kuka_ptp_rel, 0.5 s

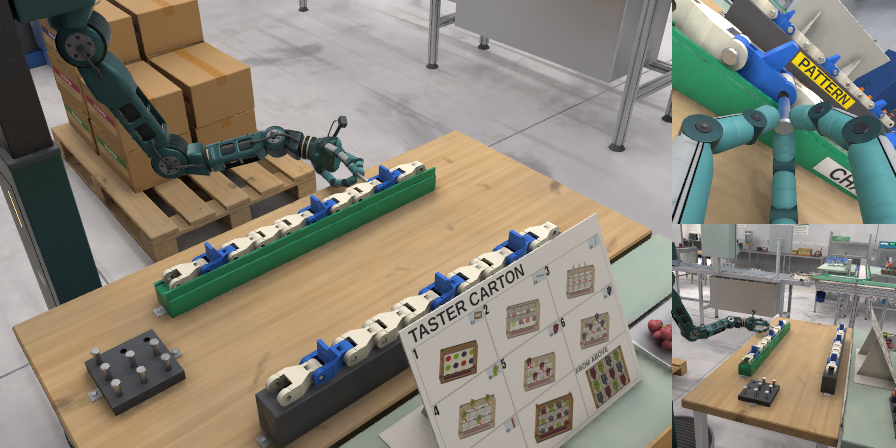R joints 31 17 83 -54 -27 135, 484 -435 58, -3 -100 1, -98 3 18, 10, tips 0 -13 152, 12 7 152, -11 6 152. Torso joints 588. Base. Camera -378 -1499 921, 48 64 -59, 78 -62 -4

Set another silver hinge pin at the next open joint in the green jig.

PTP_REL {A1 2.35, A2 1.76, A3 -2.77, A4 1.63, A5 2.46, A6 -1.38}
GRIP(0.0)
SET_index({index_x 0.0, index_y -1.6, index_z -0.3})
